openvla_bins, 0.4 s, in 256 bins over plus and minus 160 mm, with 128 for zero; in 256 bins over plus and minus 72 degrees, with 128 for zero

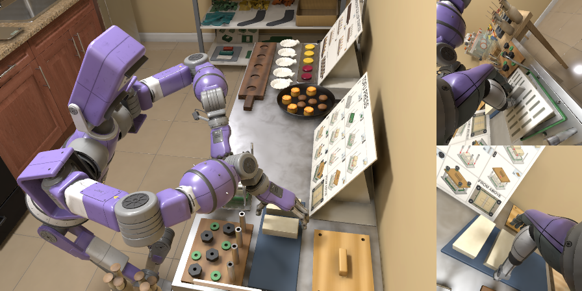R 180 201 1076, 10 76 65, 96 9 -25, 96, tips 15 -18 120, 21 111 121, 4 112 122, -13 113 119. L 36 71 1214, 43 72 55, 18 -66 73, 3, tips 15 -35 124, 23 -54 125, 6 -53 125, -10 -43 56. Base. Camera 936, -10 -75 -65

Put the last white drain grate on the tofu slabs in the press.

128 128 128 128 128 128 255 128 128 128 128 128 128 128 128 128 128 128 128 129 128 129 127 133 131 0 128 128 128 128 128 128 128 128 128 128 128 128 128 128 128
